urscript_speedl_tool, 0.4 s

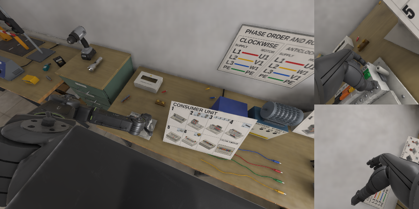R 501 22 154, -16 -8 98, 97 15 17, 81, tips 13 -10 103, 18 89 104, 3 89 105, -11 90 102, -24 88 86. L -59 703 296, -2 100 3, -39 2 -92, 26, tips 13 -11 104, 13 -63 105, 6 -37 52, -9 -36 47, -18 -35 43. Base. Head 22 58. Camera 1554, 0 85 53, 100 0 0

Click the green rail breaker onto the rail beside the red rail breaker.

speedl(in_tool([0.000, 0.000, -0.001, 0.00, 0.00, 0.00]), a=5) # right
rq_move(0) # right
set_thumb([0.000, 0.000, 0.000]) # right
set_index([0.000, 0.000, 0.000]) # right
set_middle([0.000, 0.000, 0.000]) # right
set_ring([0.000, 0.000, 0.000]) # right
set_little([0.000, 0.000, 0.000]) # right
speedl(in_tool([0.001, -0.002, 0.011, 0.00, 0.00, 0.00]), a=5) # left
rq_move(219) # left
set_thumb([0.000, 0.000, 0.000]) # left
set_index([0.000, 0.000, 0.000]) # left
set_middle([0.000, 0.000, 0.000]) # left
set_ring([0.000, 0.000, 0.000]) # left
set_little([0.000, 0.000, 0.000]) # left
set_base([0.000, 0.000, 0.000])
set_head([0.00, 0.00])
